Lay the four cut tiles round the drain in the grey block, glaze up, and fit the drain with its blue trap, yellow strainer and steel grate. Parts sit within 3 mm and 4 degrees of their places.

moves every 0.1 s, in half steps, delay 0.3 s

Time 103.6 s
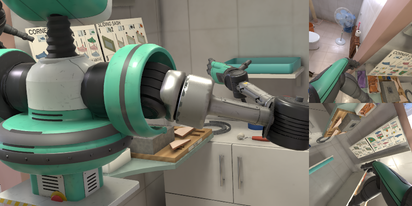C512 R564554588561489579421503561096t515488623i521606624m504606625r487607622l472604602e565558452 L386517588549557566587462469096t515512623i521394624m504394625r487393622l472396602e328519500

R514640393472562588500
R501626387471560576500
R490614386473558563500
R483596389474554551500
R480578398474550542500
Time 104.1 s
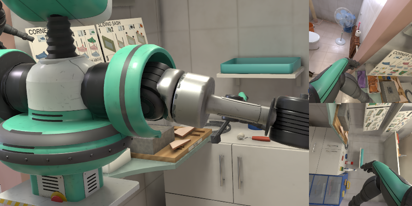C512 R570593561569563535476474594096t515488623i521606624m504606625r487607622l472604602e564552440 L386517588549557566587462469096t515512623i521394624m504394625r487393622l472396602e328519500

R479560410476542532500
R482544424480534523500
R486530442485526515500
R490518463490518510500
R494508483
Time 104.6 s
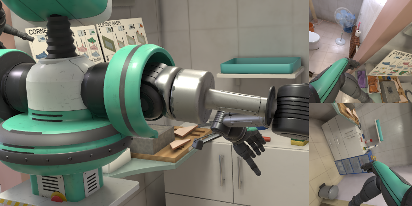C512 R564613534548587494522494597096t515488623i521606624m504606625r487607622l472604602e563547435 L386517588549557566587462469096t515512623i521394624m504394625r487393622l472396602e328519500

R499502494
hold
hold
hold
hold
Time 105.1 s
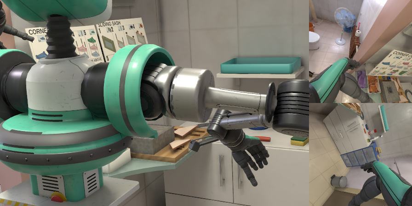C512 R563616528544589487530500595096t515488623i521606624m504606625r487607622l472604602e563545435 L386517588549557566587462469096t515512623i521394624m504394625r487393622l472396602e328519500

hold
B501498503
B504494508
B507488515
R504502501 B511483522
B514478528
B518473535
B520468541
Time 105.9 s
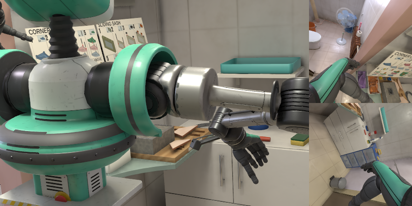C512 R565615533544589488526499596096t515488623i521606624m504606625r487607622l472604602e570546440 L386517586546557568588462472096t515512623i521394624m504394625r487393622l472396602e332519496

B524464547
B526461552
B530457558
B532453563
B535449567
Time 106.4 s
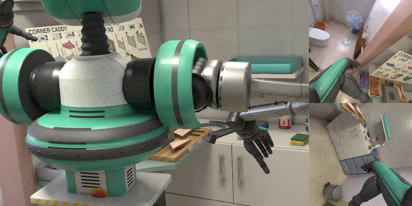C512 R576616553546589495511499599096t515488623i521606624m504606625r487607622l472604602e595546462 L391517579536557574591462485096t515512623i521394624m504394625r487393622l472396602e351519482

B537447571
B539444575
R500500502498500500500 B541442578
B542440580
B544439582
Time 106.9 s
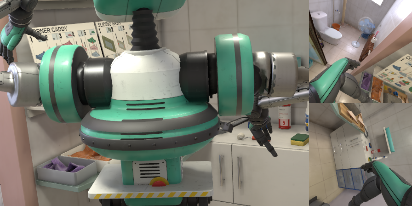C512 R587616588545589506487499599096t515488623i521606624m504606625r487607622l472604602e627546504 L401517568517557580592462508096t515512623i521394624m504394625r487393622l472396602e386519465

R499502504 B544438584
B545437586
B545436586
B546436586
B546437586
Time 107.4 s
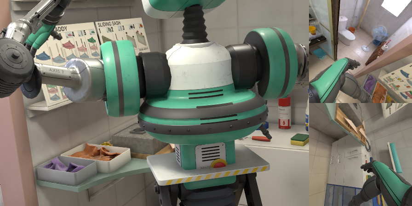C512 R588616633541589519459500591096t515488623i521606624m504606625r487607622l472604602e651546565 L417517560493557582586462534096t515512623i521394624m504394625r487393622l472396602e432519456

B545437585
B543438583
B542440580
B541442578
B539444575
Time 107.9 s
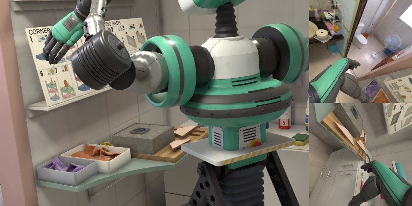C512 R576616678534589530433500574096t515488623i521606624m504606625r487607622l472604602e656546631 L434517557468557576572462559096t515512623i521394624m504394625r487393622l472396602e480519462

L494502499 B537447572
B535450567
B533453563
B530456558
B526460553
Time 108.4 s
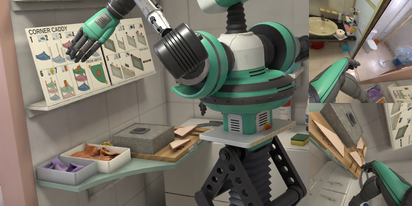C512 R554616712525589538416500554096t515488623i521606624m504606625r487607622l472604602e644546688 L449517558450557565554462575096t515512623i521394624m504394625r487393622l472396602e518519478

B523464547
B520469541
B518473535
B514478529
B511483522
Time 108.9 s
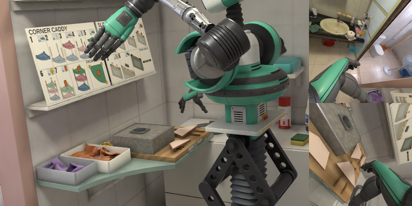C512 R534616732518589542408500538096t515488623i521606624m504606625r487607622l472604602e627546724 L459517561439557554539462584096t515512623i521394624m504394625r487393622l472396602e542519495

B507488515
B504493508
hold
hold
hold
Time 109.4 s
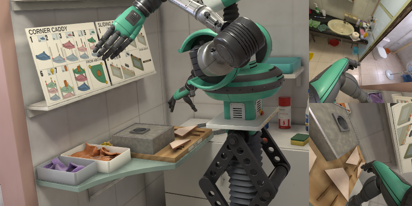C512 R525616739515589543405500531096t515488623i521606624m504606625r487607622l472604602e619546738 L462517563435558550533462587096t515512623i521394624m504394625r487393622l472396602e550519503

hold
hold
hold
hold
hold
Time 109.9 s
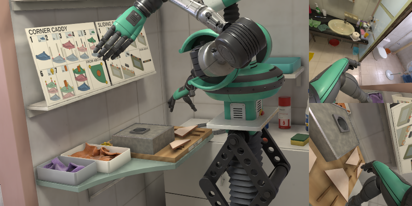C512 R525616738514589543405500531096t515488623i521606624m504606625r487607622l472604602e619546738 L463517562435557550533462587096t515512623i521394624m504394625r487393622l472396602e550519503

hold
Rm500499500
Ri498500500m500488501r500494501l500499501
Ri496500500m500457488r500467498l502482507
Ri495500500m501442464r502438474l505451500
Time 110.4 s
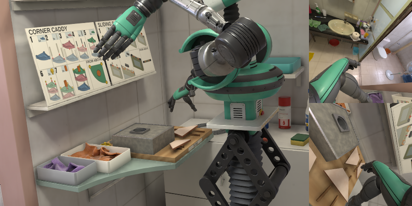C512 R525616738514589543405500531096t515488623i521606624m504606625r487607622l472604602e619546738 L463517562435557550533462587096t515512623i521394624m504394625r487393622l472396602e550519503

Rm502456455r502445453l507437474
Ri498500500m502480465r503469452l505456454
Rm501495485l503484459
Rm501498493r500499491l500500480
Rm500500495l501500496
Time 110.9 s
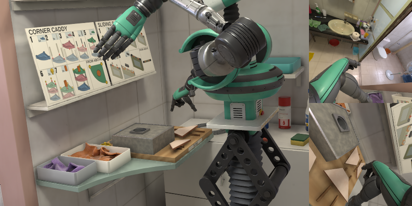C512 R525616738514589543405500531072t515488623i516604624m506545582r490541579l478539581e619546738 L463517562435557550533462587096t515512623i521394624m504394625r487393622l472396602e550519503

R498502500r501500498l501500498
R493508504500504500500
R486522509500510502500r500500498
R483534514500516502500r500500498e484568491
R487542515500518502500l500500499e486576484
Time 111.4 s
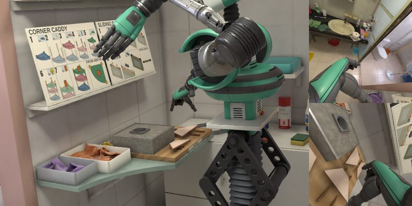C512 R525617739515589543405500532072t515488623i516606624m506544574r490540569l479539561e618547738 L463517562435557550533462587096t515512623i521394624m504394625r487393622l472396602e550519503

R492538512500518500500r500500498e490566484
R497524507e494538489
R500508502500504500500
hold
hold
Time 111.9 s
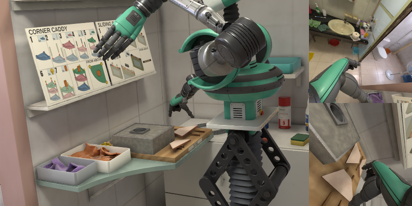C512 R522625742520589541410500544072t515488623i516606624m506544574r490540567l479539559e615562735 L463517562435557550533462587096t515512623i521394624m504394625r487393622l472396602e550519503

hold
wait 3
R502518502500502500500t500505501i500495501
R503536505t500510501i500490501
R506550507500502498500t500512503i500489503m500499499r500501499
R506550509498502498500t500503500i500497500m500499500r500501500
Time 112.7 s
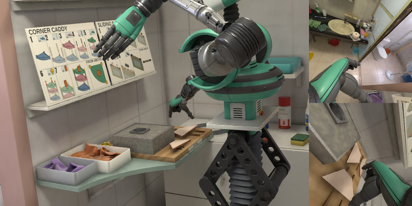C512 R522625742520589541411499545072t515488623i516605624m506544574r490540566l479539559e615563735 L463517562435557550533462587096t515512623i521394624m504394625r487393622l472396602e550519503

R506544507498504500500t500505501i500494501
R503534505t500515501i500483501m500500498r500500498l500501498
R503518503t500499500i500501500m500501500r499500500l500501500
Rt500507500i500493500m500500499r500500499l500500499
Rt500492498i500511498m500500502r500500501l500500501
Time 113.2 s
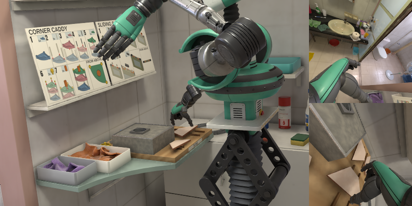C512 R524637743522589539412501547054t515499625i516593626m506543574r490540566l479539559e615568733 L463517562435557550533462587096t515512623i521394624m504394625r487393622l472396602e550519503

Rm500500501
hold
R500500500
hold
hold
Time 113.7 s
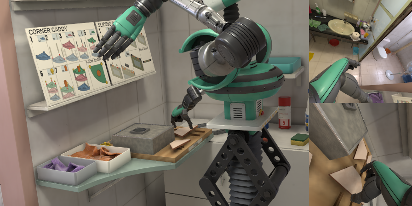C512 R524639744521590539412500547055t515500624i515595626m506544574r490540566l479539559e615568733 L463517562435557550533462587096t515512623i521394624m504394625r487393622l472396602e550519503

R500512498
R500522498
R500524500
R500518502
R500510500
hold
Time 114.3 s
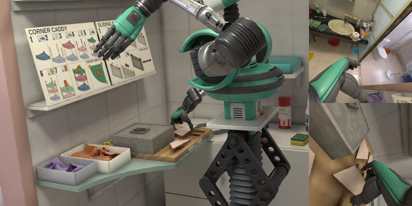C512 R524642744522590539412500547057t515498624i515596625m506544574r490540566l479539559e614570732 L463517562435557550533462587096t515512623i521394624m504394625r487393622l472396602e550519503

hold
R500500500t500504500i500496500
R500502500t500510500i500491500
Rt500513500i500487500
Rt500513500i500487500
Rt500505500i500494500
Rt501517500i501483500m500500497r500500498l500500498
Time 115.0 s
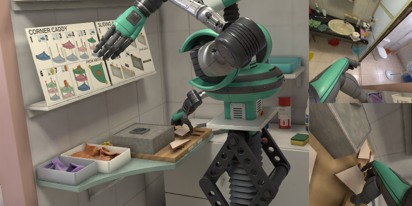C512 R524644744521590539412500547048t515504624i515590625m506544574r490540566l479539559e614571731 L463517562435557550533462587096t515512623i521394624m504394625r487393622l472396602e550519503

Rt502529497i502471497r500500497
R500498500t502533495i503467495m500500497l501500497
R500496500t502534494i503467494m500500497r500500497
R500490500m500500497r500500497l501501498
R500470498m500500497l501501498
R497448497m500500497r500500497l500500498
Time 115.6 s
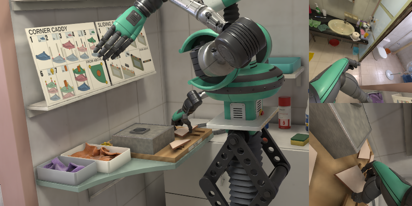C512 R524644744521590539412500547043t515508624i516587625m506544570r490540563l479539556e614571731 L463517562435557550533462587096t515512623i521394624m504394625r487393622l472396602e550519503

R492430491m500500497l500500498
R488426484
R482432473m500500497r500501497l500501498
R476440464
R470454455
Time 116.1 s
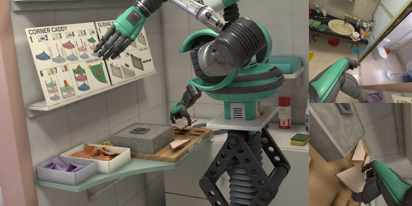C512 R523631742521590539412500547043t515508624i516587625m506544566r490540559l479540553e615566734 L463517562435557550533462587096t515512623i521394624m504394625r487393622l472396602e550519503

R464466448m500501499r499501499l500501499
R460478439
R454488430e434558477
R448498421500502500500i502467495r500502499
R443504414
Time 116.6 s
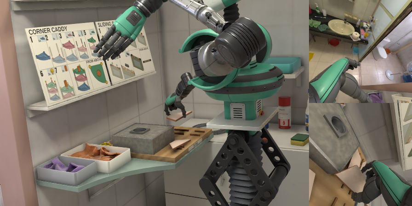C512 R515620730521590539412500547044t515508624i516587625m506545563r490542557l478542551e606575731 L463517562435557550533462587096t515512623i521394624m504394625r487393622l472396602e550519503

R442508412
R445508414
R451508423
R460506435
R469504451
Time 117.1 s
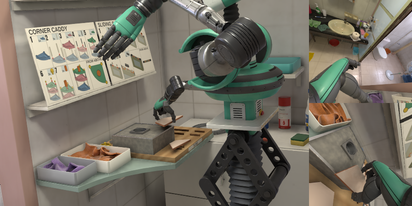C512 R501621709522589539412501548044t515508624i515587625m506545563r490543556l478542551e585590721 L463517562435557550533462587096t515512623i521394624m504394625r487393622l472396602e550519503

R478502464e465506481
R488500480
hold
hold
hold
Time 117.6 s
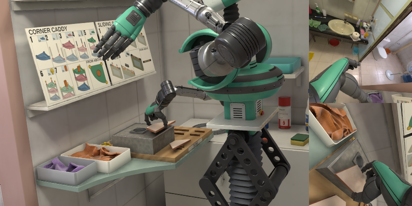C512 R493622697522589539412500548044t515508624i515587625m506545563r490543556l478542551e574594714 L463517562435557550533462587096t515512623i521394624m504394625r487393622l472396602e550519503

hold
R502510498500500498500
R502520498501498496500
R502524498
R500518498
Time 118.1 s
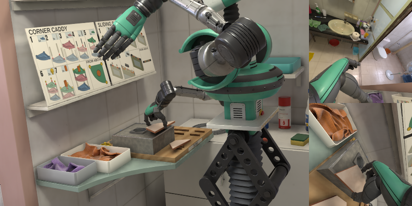C512 R493623697522589539412501548044t515508624i515587625m506545563r490543556l478542551e574594713 L463517562435557550533462587096t515512623i521394624m504394625r487393622l472396602e550519503

R500510498
hold
hold
R500500500t501525497i502474497
Rt500509500i500491500
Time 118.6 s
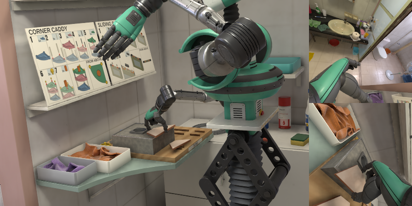C512 R494627697523589540412502547044t515508624i515587625m506545563r490543556l478542551e575595713 L463517562435557550533462587096t515512623i521394624m504394625r487393622l472396602e550519503

Rt500499500i500501500
Rt500499500
R502494500504500507500t500499500i500502500
R504490499507500515500t500499500i500502500
R504488499510500518500t500494500i500505500m500500502r500499501l500499501
R502488500510500516500t500495500i500504500m500499506r500499502l500500503
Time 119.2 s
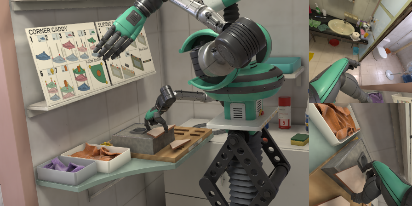C512 R494627697523589540412501547047t516505624i515589625m506545563r490543556l478542551e575595713 L463517562435557550533462587096t515512623i521394624m504394625r487393622l472396602e550519503

R495492503506500511500t500497500i500501500m500500506r500498506l500498505
R487496507m500500506r500499504l500499503
R484500510m500500505r500499507l501498505
R486500509t500501500m500499504r500499505l501499503
R485500507m500499503r500499503l501499503
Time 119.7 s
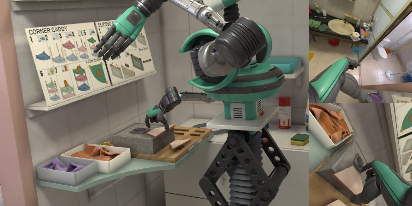C512 R493625697511588546413487547054t516500624i515593625m506544569r490541560l478540555e578595714 L463517562435557550533462587096t515512623i521394624m504394625r487393622l472396602e550519503

R487500507t500503500r500500502
R489500506t499503500m500500501r500500501l500500501
R491500506
Rt499502500
R498498500
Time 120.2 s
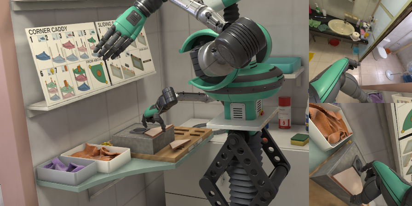C512 R489625699511588546413487547053t516500624i515592625m506543574r490540566l479539559e576594714 L463517562435557550533462587096t515512623i521394624m504394625r487393622l472396602e550519503

R504492499t500501500
R507486496
R507480496t501499500
R504478499
R500482500t500499500
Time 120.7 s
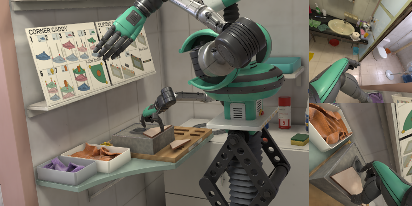C512 R489624699511588546413487547051t515502624i515592625m506543574r490540566l478539559e575594714 L463517562435557550533462587096t515512623i521394624m504394625r487393622l472396602e550519503

hold
hold
hold
R503482503500502500500t500495500i500505500e498492509
R508466509498504502500t500491500i500508500
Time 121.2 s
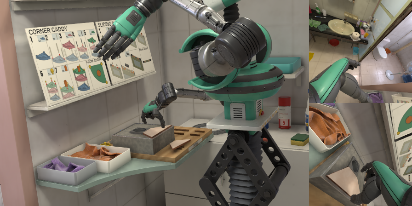C512 R489620699511588546413487547052t515501624i515592625m506543574r490540566l478539559e575594714 L463517562435557550533462587096t515512623i521394624m504394625r487393622l472396602e550519503

R516464517497506507500
R526476525496510509500t500496500
R540492536495516513500
R554504550493522516500
R564514560494526520500
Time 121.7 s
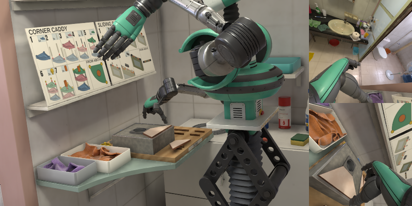C512 R492614702510589544415484551065t515492624i515601625m506543574r490540566l478539559e577592717 L462517562435557550533462587096t515512623i521394624m504394625r487393622l472396602e550519503

R566516568494530522500e586478529
R560516569497532523500
R551516567496532521500
R540516561496530517500
R529514559495530515500
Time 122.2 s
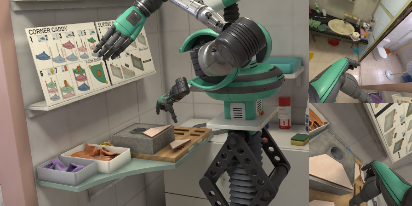C512 R507617717503593537433474570065t515493624i515601625m506543574r490540566l478539559e597588723 L463517562435557550533462587096t515512623i521394624m504394625r487393622l472396602e550519503

R518514555497530513500
R509512551496528511500
R500512547496528509500
R492510547495530507500e478510494
R481510543493530506500
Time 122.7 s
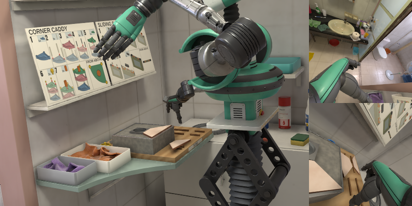C512 R514621732500594533458470585065t515493624i515601625m506543574r490540566l478539559e605585724 L463517562435557550533462587096t515512623i521394624m504394625r487393622l472396602e550519503

R470508543493528506500
R460510541491530504500
R450508541489532504500
R439508542487534505500
R433508541487536505500
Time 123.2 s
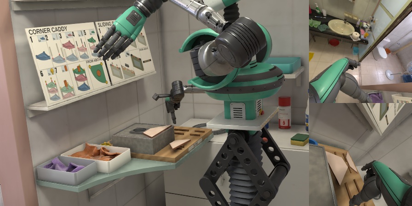C512 R509624743503596527483474595065t515493624i515601625m506543574r490540566l478539559e596590721 L463517562435557550533462587096t515512623i521394624m504394625r487393622l472396602e550519503

R433508539487536505500
R437510538487534507500
R445518532489528506500
R457526528493522506500
R467538519495516503500
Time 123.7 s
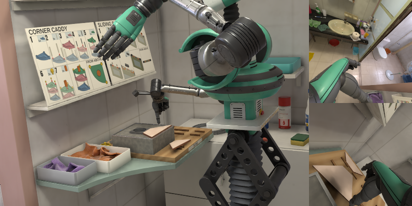C512 R492627753505599513515486598065t515493624i515601625m506543574r490540566l478539559e571592715 L463517562435557550533462587096t515512623i521394624m504394625r487393622l472396602e550519503

R478546513497512503500
R489548506498508502500
R497540503e493500497
R500524502
R500508502
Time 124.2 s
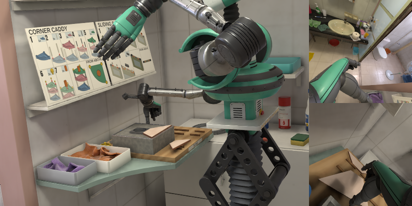C512 R484637757504600507529492595065t515493624i515601625m506543574r490540566l478539559e559589710 L463517562435557550533462587096t515512623i521394624m504394625r487393622l472396602e550519503

hold
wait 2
R498506500504500501500
R496510501506498501500
R496516499
R498516500502500502500
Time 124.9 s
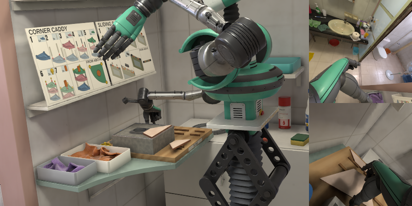C512 R484640757504600508529491595065t515493624i515601625m506543574r490540566l478539559e559589710 L463517562435557550533462587096t515512623i521394624m504394625r487393622l472396602e550519503

R500512500
hold
hold
hold
R500500500t500506500i500494500
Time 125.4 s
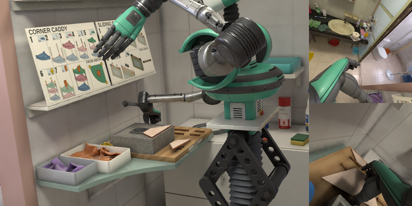C512 R484643757503599511529489595065t515493624i515601625m506543574r490540566l478539559e558590709 L463517562435557550533462587096t515512623i521394624m504394625r487393622l472396602e550519503

R500502500t500511500i500489500
Rt500511500i500489500
Rt500507500i500489500
Ri500494501
Rt501518501i501482501m500500497r500500497l501501498
R500498500t501532499i502471499
Rt501534498i502468497m500500497r500500497l501501497
R500496500t501535497i502467496m500500497r500500497
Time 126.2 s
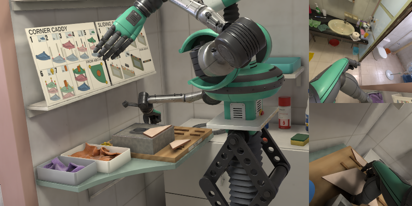C512 R484644757503599511529489595053t515499624i515591626m506543574r490540566l478539559e558590709 L463517562435557550533462587096t515512623i521394624m504394625r487393622l472396602e550519503

R500488500m500500497r500500497l500500498
R502468500500498500500m500500497r500500497l500500498
R503444497500496500500m500500497r500500497l500500498
R507424494502490500500
R512418489504484501500t502534497m500500497r500501497l500501498
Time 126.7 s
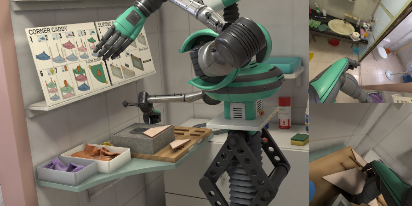C512 R483642757503599511529489595051t515501625i515590626m506543569r490540561l479540555e559590710 L463517562435557550533462587096t515512623i521394624m504394625r487393622l472396602e550519503

R516428486504478501500
R517442486504474501500m500500497l500501498
R519454484504472501500
R523460481505468503500m500501498r499501499e559498526
R524466477505466503500e567496527
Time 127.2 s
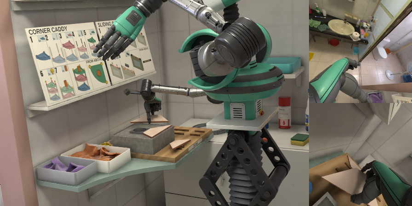C512 R486625755500599514516486598051t515501625i515591626m506544565r490541557l478541552e568590715 L463517562435557550533462587096t515512623i521394624m504394625r487393622l472396602e550519503

R526470476505462505500e571494526
R528478476505462505500m500501500r500502499e574492523
R528482478505460505500
R526486478505460505500
R526488478503460505500
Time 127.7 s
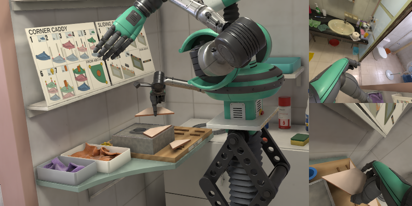C512 R492616750492598518487481597052t515501625i515591626m506545563r490542556l478541552e585590721 L463517562435557550533462587096t515512623i521394624m504394625r487393622l472396602e550519503

R524490479503462505500
R522488479503462505500
R522490479501460504500
R521492481501460504500
R519494482501460504500
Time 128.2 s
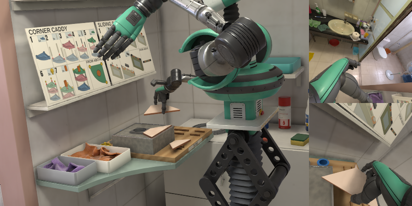C512 R498613744481597517456476586052t515501625i515590626m506545563r490543556l478541551e604583726 L463517562435557550533462587096t515512623i521394624m504394625r487393622l472396602e550519503

R515494483499460504500e551424526
R513494483499460504500
R511494483498460502500
R509494484498460502500
R507496484498460500500
